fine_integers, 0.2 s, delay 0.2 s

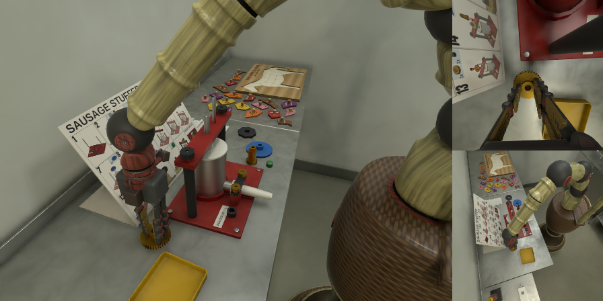R 551 371 33, 0 0 -100, -96 -27 1, 28. Camera 185 618 560, 45 -68 -58, -83 -56 2
55109,37094,3260,25013,-18914,-17,2780

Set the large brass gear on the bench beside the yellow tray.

55050,37077,3269,25009,-18902,-27,5196
